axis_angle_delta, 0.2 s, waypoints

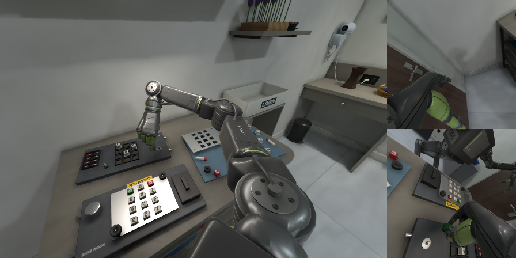R 467 -330 84, 16 13 -98, -60 80 1, 6, tips 15 32 124, 16 60 125, 7 45 63, -10 42 57, -22 42 51. L 385 444 226, 0 0 -100, -100 0 0, 96, tips 15 12 123, 21 -106 124, 4 -106 125, -13 -107 122, -28 -104 102. Base. Head -54 35. Camera 72 -72 476, 48 -66 -58, -81 -58 0

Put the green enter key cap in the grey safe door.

right position: 4.3 3.9 -0.6; rotation: -0.03 -0.01 1.00 15.5; gripper: 0.0; thumb: 0.1 1.2 -0.3; index: 0.1 -1.2 -0.4; middle: 0.0 0.0 0.0; ring: -0.1 0.1 -0.1; little: 0.0 0.0 0.0
left position: 0.1 0.1 -0.1; rotation: -0.87 -0.20 -0.44 0.1
base: 0.0 0.0 0.0
